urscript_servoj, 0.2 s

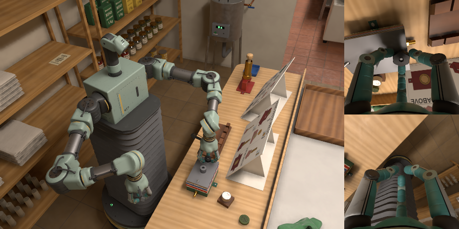R joints 81 64 -72 113 -134 125 -22, 432 -351 181, 0 0 -100, -89 -45 0, 14, tips 0 -15 147, 13 8 147, -13 8 146. L joints 89 16 -98 83 -120 98 157, 536 50 101, 0 0 -100, -50 87 0, 35, tips 0 25 147, 22 -13 147, -22 -12 147. Torso joints 384. Base. Camera 1000 -807 1278, -46 58 -67, 81 58 -5
servoj([1.4081, 1.1210, -1.2575, 1.9666, -2.3370, 2.1775, -0.3914]) # right
rq_move(230) # right
set_thumb([0.000, -0.015, 0.147]) # right
set_index([0.013, 0.008, 0.147]) # right
set_middle([-0.013, 0.008, 0.146]) # right
servoj([1.5527, 0.2873, -1.7126, 1.4524, -2.0916, 1.7112, 2.7397]) # left
rq_move(193) # left
set_thumb([0.000, 0.025, 0.147]) # left
set_index([0.022, -0.013, 0.147]) # left
set_middle([-0.022, -0.012, 0.147]) # left
set_torso([0.384])
set_base([0.000, 0.000, 0.0000])

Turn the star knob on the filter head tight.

set_thumb([0.000, -0.014, 0.147]) # right
servoj([1.5863, 0.2828, -1.7693, 1.4531, -2.0299, 1.6514, 2.2457]) # left
rq_move(221) # left
set_thumb([0.000, 0.020, 0.143]) # left
set_index([0.014, -0.008, 0.142]) # left
set_middle([-0.013, -0.008, 0.142]) # left
set_base([0.000, 0.000, 0.0001])
